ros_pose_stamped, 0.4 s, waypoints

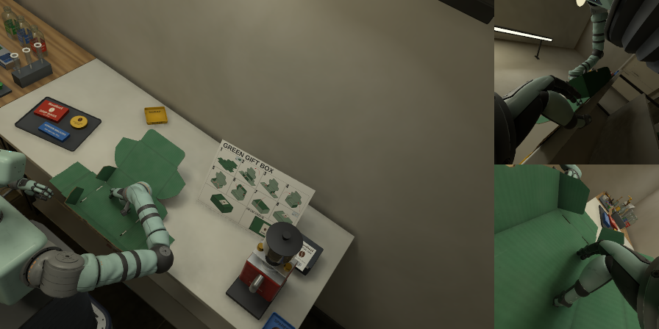R 438 -18 873, 1 3 -100, 3 100 3, 81, tips 13 -10 103, 18 90 104, 3 90 105. L 276 215 860, 32 -75 -58, -20 54 -82, 37, tips 13 -16 104, 18 -65 105, 3 -66 105. Base. Camera -137 -732 2316, 59 24 -77, 57 -80 19
right_pose: {position: {x: 0.4379, y: -0.0180, z: 0.8728}, orientation: {x: 0.015, y: 1.000, z: 0.014, w: 0.003}}
right_gripper: {position: 0.0806}
right_thumb: {thumb_x: 0.0126, thumb_y: -0.0098, thumb_z: 0.1026}
right_index: {index_x: 0.0179, index_y: 0.0896, index_z: 0.1040}
right_middle: {middle_x: 0.0032, middle_y: 0.0897, middle_z: 0.1050}
left_pose: {position: {x: 0.2758, y: 0.2151, z: 0.8602}, orientation: {x: -0.166, y: 0.873, z: -0.448, w: 0.098}}
left_gripper: {position: 0.0367}
left_thumb: {thumb_x: 0.0131, thumb_y: -0.0165, thumb_z: 0.1040}
left_index: {index_x: 0.0178, index_y: -0.0651, index_z: 0.1052}
left_middle: {middle_x: 0.0033, middle_y: -0.0664, middle_z: 0.1050}
base: {forward: 0.0000, left: 0.0000, turn_left: 0.000}

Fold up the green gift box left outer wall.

right_pose: {position: {x: 0.4384, y: -0.0187, z: 0.8626}, orientation: {x: 0.019, y: 1.000, z: 0.006, w: -0.001}}
right_gripper: {position: 0.0722}
right_thumb: {thumb_x: 0.0131, thumb_y: -0.0052, thumb_z: 0.1033}
right_index: {index_x: 0.0179, index_y: 0.0901, index_z: 0.1042}
right_middle: {middle_x: 0.0005, middle_y: 0.0887, middle_z: 0.1065}
left_pose: {position: {x: 0.3125, y: 0.1898, z: 0.8073}, orientation: {x: -0.290, y: 0.779, z: -0.521, w: 0.194}}
left_gripper: {position: 0.0336}
left_thumb: {thumb_x: 0.0130, thumb_y: -0.0150, thumb_z: 0.1042}
left_index: {index_x: 0.0178, index_y: -0.0628, index_z: 0.1054}
left_middle: {middle_x: 0.0034, middle_y: -0.0632, middle_z: 0.1052}
base: {forward: -0.0001, left: 0.0002, turn_left: 0.000}
